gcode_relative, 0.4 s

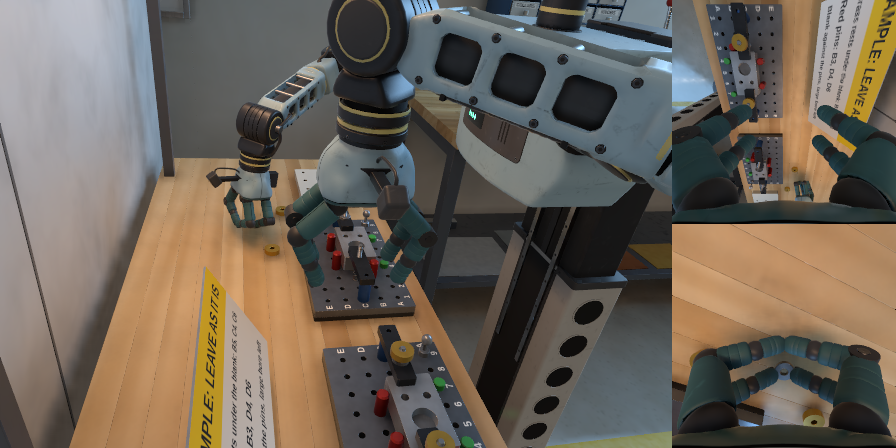R 500 -175 13, 13 6 -99, 40 -91 0, 0, tips 19 -6 109, 19 7 109, -19 14 109, -19 -14 109. L 403 300 251, 0 0 -100, 100 -1 0, 64, tips 19 40 124, 19 -39 124, -19 -40 124, -19 40 124. Base. Camera 513 667 516, -20 -84 -50, -98 18 9

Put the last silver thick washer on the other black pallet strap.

T1 G91 G1 X-0.5 Y0.6 Z9.4
T2 G91 G1 X0.0 Y0.0 Z0.0 A0.0 B0.0 C0.0 S63.7
